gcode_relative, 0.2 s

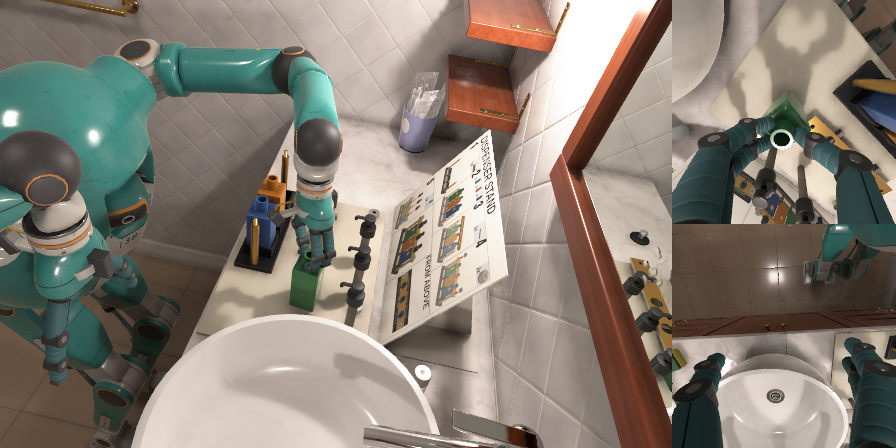R 283 -336 239, 0 0 -100, 0 100 0, 126, tips 0 -75 146, 12 74 147, -12 74 147. L 507 -52 134, 5 -6 -100, -65 76 -7, 19, tips 0 18 145, 12 -18 146, -12 -17 146. Base. Camera 583 -647 773, -5 73 -68, 98 18 12

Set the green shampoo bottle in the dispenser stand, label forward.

T2 G91 G1 X0.0 Y0.0 Z0.0 A0.0 B0.0 C0.0 S14.8
T2 M100 (thumb) 0.0 6.5 2.6
T2 M100 (index) 0.0 -5.0 2.1
T2 M100 (middle) 0.0 -4.5 2.1
